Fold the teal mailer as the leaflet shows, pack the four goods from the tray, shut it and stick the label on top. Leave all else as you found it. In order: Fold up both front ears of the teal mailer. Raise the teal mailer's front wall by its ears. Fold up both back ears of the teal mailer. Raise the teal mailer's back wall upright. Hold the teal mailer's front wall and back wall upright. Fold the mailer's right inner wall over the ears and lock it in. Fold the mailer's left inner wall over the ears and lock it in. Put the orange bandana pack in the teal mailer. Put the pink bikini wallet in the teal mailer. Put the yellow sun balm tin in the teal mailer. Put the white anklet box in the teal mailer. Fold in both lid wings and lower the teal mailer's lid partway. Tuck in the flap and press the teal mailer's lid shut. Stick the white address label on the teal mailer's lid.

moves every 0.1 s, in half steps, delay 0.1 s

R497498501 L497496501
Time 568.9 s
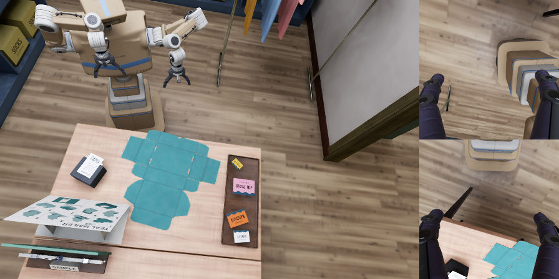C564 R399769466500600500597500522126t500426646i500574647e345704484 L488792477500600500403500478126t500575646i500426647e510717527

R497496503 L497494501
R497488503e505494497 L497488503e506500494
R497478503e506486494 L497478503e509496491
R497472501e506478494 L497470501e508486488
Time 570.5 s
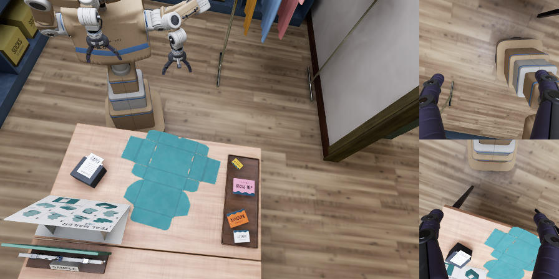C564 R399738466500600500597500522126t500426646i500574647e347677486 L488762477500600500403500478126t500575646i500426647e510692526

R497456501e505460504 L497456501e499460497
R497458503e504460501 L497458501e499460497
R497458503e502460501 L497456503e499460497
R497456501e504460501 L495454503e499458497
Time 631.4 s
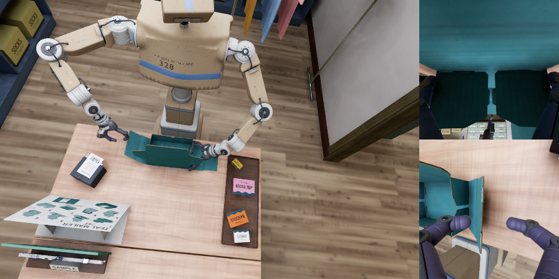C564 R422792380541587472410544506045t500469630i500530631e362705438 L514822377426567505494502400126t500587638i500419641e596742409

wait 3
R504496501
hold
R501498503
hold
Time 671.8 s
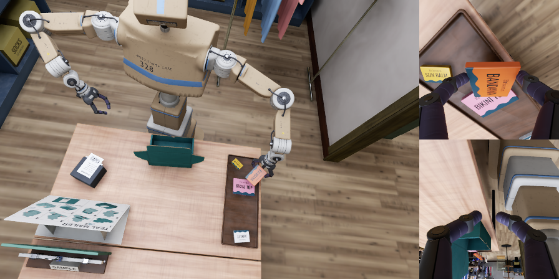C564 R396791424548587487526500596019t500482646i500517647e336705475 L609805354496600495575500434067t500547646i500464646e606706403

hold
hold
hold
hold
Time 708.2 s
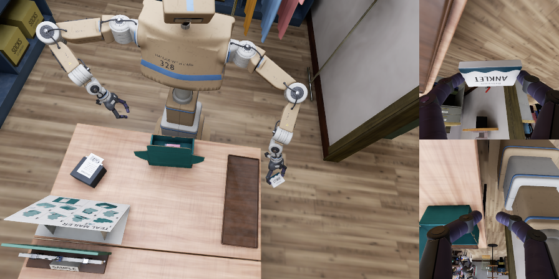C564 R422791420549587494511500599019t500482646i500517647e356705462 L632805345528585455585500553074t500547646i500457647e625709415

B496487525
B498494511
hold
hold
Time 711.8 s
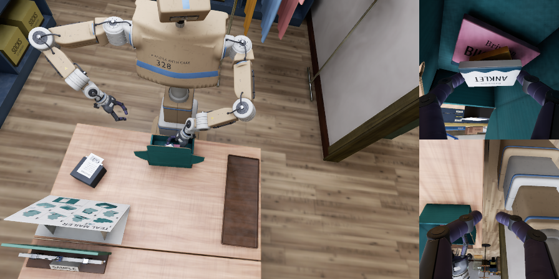C564 R421791417550587497505500600019t500482646i500517647e351705453 L487810378453585476546500411074t500547646i500457647e568720395

L504504501
hold
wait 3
L504498501
L506498502
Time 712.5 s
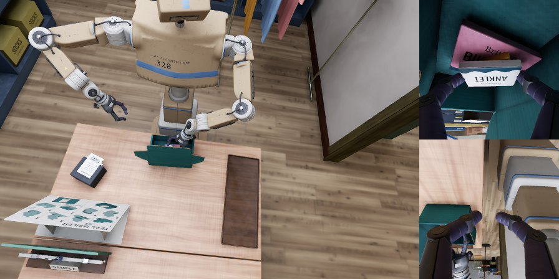C564 R421791417550587497505500600019t500482646i500517647e351705453 L487812378453585475547500412074t500547646i500457647e567722395

hold
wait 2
Lt500494500i500508499
R501498503499500502500 L501498503499500502500t500501500i500500501
Lt500502500i500498500
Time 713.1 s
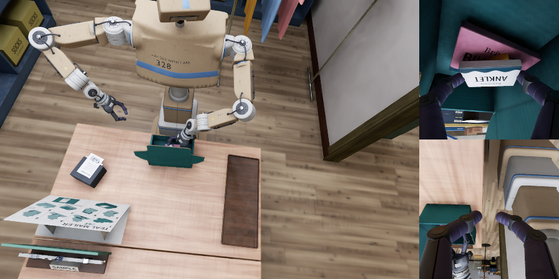C564 R421791417550587497505500600019t500482646i500517647e351705453 L487812378453585475547500412074t500547646i500457647e568722395

R504494499 L503492503t500504500i500496500
R509486486501500498500 L502468501t500506500i500492500
R514478471501500496500 L503442503
R520468452500500494500 L508426520t500501500e510446489
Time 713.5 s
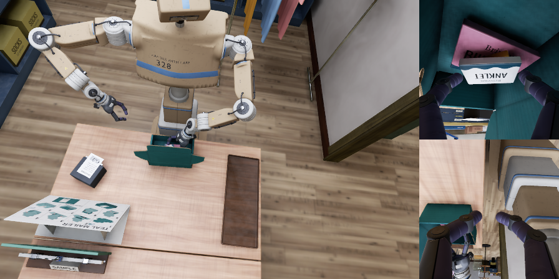C564 R422790416550587497505500600019t500482646i500517647e351705452 L487809378453585475547500412083t500552646i500452647e569720395

R527458439500500494500 L520418530500504500500i500499499
R529452432501500492500 L554420516499516502500t500498500
R532450429501500492500 L587430498501526504500
R535448425499498491500 L606432487500532506500
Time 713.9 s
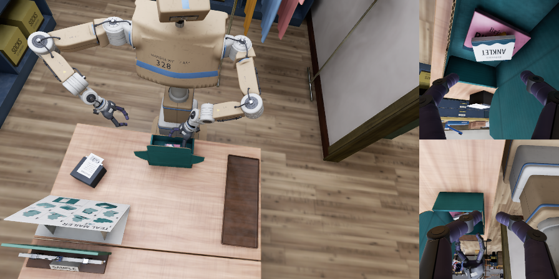C564 R426782403554584498505499600019t500482646i500517647e355703443 L493793382451584477543500410088t500553646i500448646e577708394

R532452429498498493500 L607436483500534506500
R528454429501500492500 L607434483500534506500
R525456426501500492500e539482448 L606434480500534506500e581454554
R518466426499500489500e535484451 L605438476499532508500e565460551
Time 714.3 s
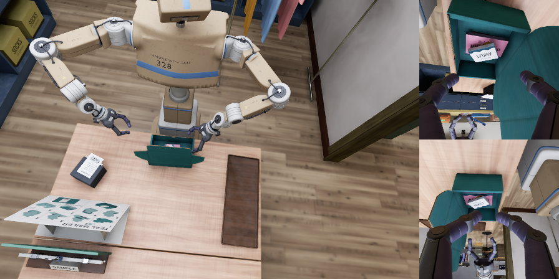C564 R433772387559581499504498600019t500482646i500517647e361700432 L515779378444582489520501402088t500552646i500448646e602698404

R512478426497500489500 L597442467501530511500
R504494432498502487500 L571462446500522513500
R496502435498502487500 L544482426501512515500
R494506443499502489500 L519498424501506515500
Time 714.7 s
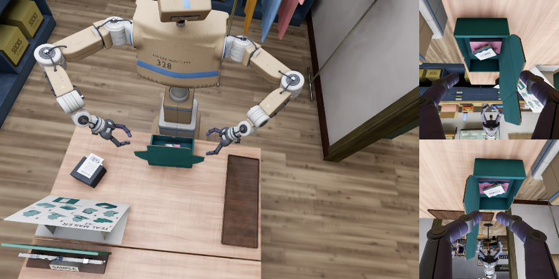C564 R437767371566575499504498600019t500482646i500517647e368699422 L534768371436577501500501400088t500552646i500448646e611692412

R496504456499500491500 L506504437500502513500
R496500480 L503502467499500508500
R499498497 L500498494
hold
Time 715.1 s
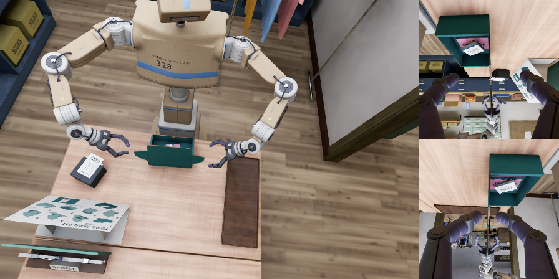C564 R436768360571571499503498600019t500482646i500517647e374700417 L537768357429571504496502400088t500552646i500448646e606695407

hold
hold
hold
L497500501
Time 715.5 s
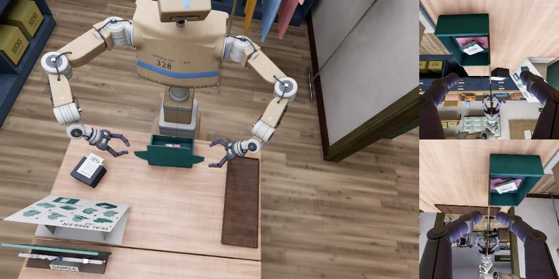C564 R436768361571571498504499600019t500482646i500517647e374701417 L537768357429571503497502400088t500552646i500448646e606695407

hold
hold
hold
R509506503 L491506503t500489500i500513500
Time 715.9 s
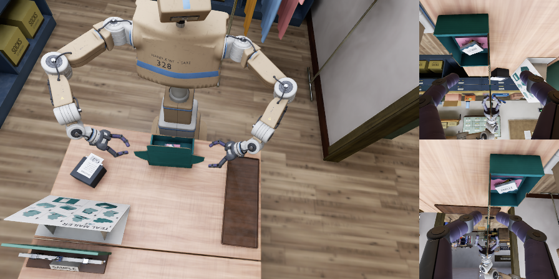C564 R436768360571571498504499600019t500482646i500517647e374701417 L536768357429571503497502400088t500552646i500448646e605696407

R518516502500502500500 L482514503
R522520503 L478518501t500490500i500513500
R524520504 L478518501t500495500i500512500
R522518503 L477518505t500496500i500512500
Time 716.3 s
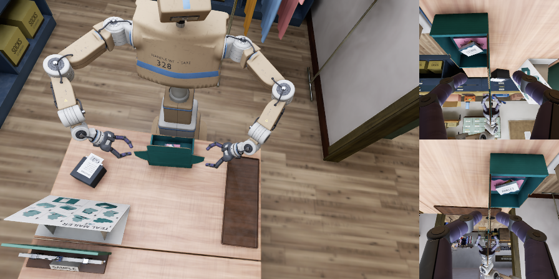C564 R439772360571571498504498600019t500482646i500517647e375703416 L533772357429571504497502400063t500541646i500461646e604697405

R520516503 L480516504t500492500i500512500
R518514504 L484516505t500489500i500511500
R518514504 L484514505t500488500i500511500
R518514504 L484514503t500488500i500504500
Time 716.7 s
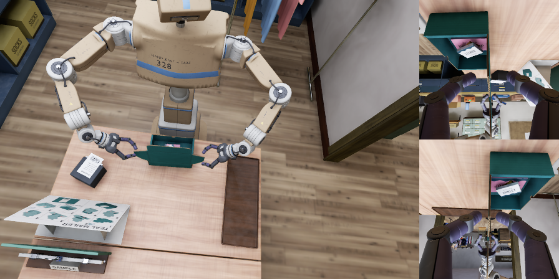C564 R444776360571571498504498600019t500482646i500517647e378706414 L529776357429571504497502400040t500531646i500475646e601700404

R516512503 L484514503t500488500i500504500
R509508503 Lt500495500i500504500
L497500503t500498500i500501500
Lt500497499i500506499
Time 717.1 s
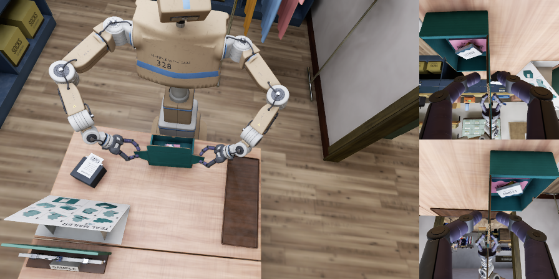C564 R446779360571571498505499600019t500482646i500517647e379708414 L526779357429571504497502400023t500520646i500481646e599702403

Lt500499500i500499500
Lt500497499i500505499
Lt500501500i500499500
L499496504t500497499i500505499
L501494504t500494498i500509497
Lt500491497i500513495
Lt500502502i500496502
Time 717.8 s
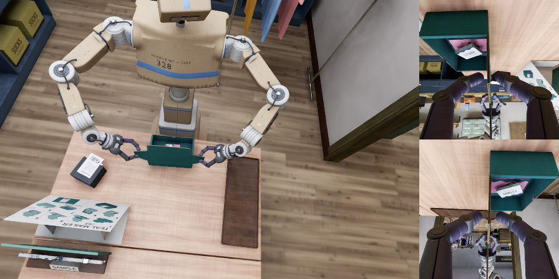C564 R446779360571571498505499600019t500482646i500517647e379708414 L526779357429571503497502400013t500516645i500487645e600702403

hold
Li500490504
Rt500505500i500495500 Lt500496500i500503501
Li500505500
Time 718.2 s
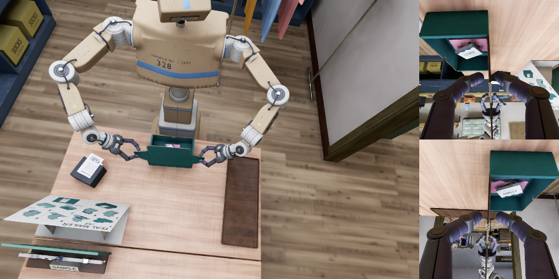C564 R446779360571571498505499600019t500482646i500517647e379708414 L526779357429571503497502400017t500517646i500484647e600702403

Rt500505500i500494500 Lt500494500i500506500
Rt500505500i500494500 Lt500495500i500506500
Rt500505500i500494500 Lt500495500i500505500
Rt500505500i500494500 Lt500495500i500506500
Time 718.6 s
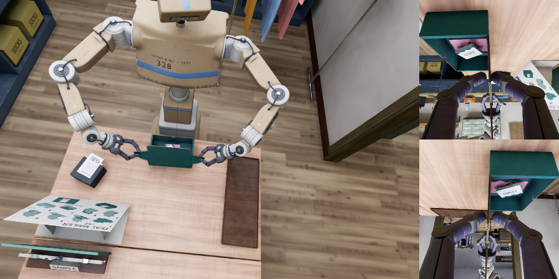C564 R446779360571571498505499600007t500488646i500512647e379708414 L526779357429571503497502400005t500510646i500489647e600702403

Rt500505500i500494500 Lt500497499i500505498
Rt500504498i500494497 Lt500491495i500516492
Rt500510494i500484491 Lt500484491i500525485
Rt500517490i500475484 Lt500482489i500527483
Rt500518490i500473484 Lt500482490i500527484
hold
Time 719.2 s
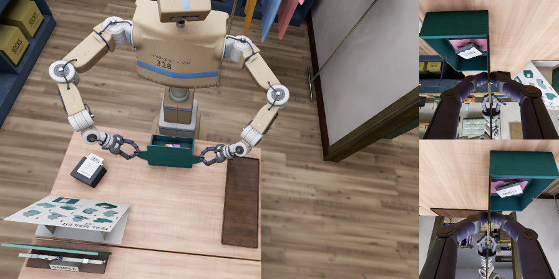C564 R447779360571571498504499600000t500493645i500506646e379708414 L526779357429571504497502400000t500507645i500493646e600702403

hold
R499496508515516501500 L499498508513484498500
R500496513527532501500 L500498513525468496500
R503494516531540502500 L501496517531460496500
R504494520531542502500 L497496520531458496500
